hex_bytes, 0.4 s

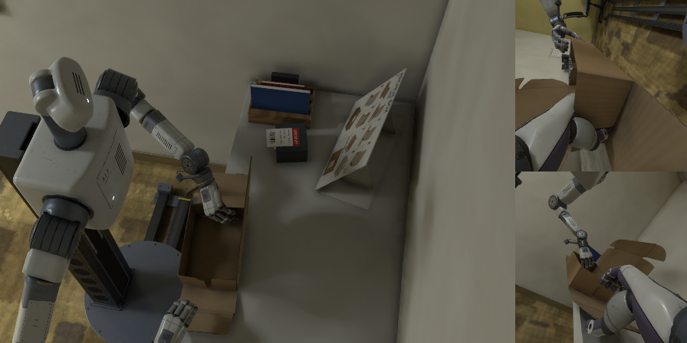R -276 1727 564, 27 74 62, 29 -68 68, 71, tips 15 3 124, 21 89 126, 4 89 125, -12 90 122, -28 92 108. L -146 1773 919, 65 76 -10, 14 1 99, 0, tips 16 -38 124, 22 -50 124, 5 -50 126, -12 -51 121, -28 -50 109. Camera 1793, -2 85 52, 100 3 0

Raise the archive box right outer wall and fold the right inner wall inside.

895B9E7DB9F88F56E148F8058137FE800800800800800800800800800800800800801801800800800800FFF800800800800800800800800800800800800800800800
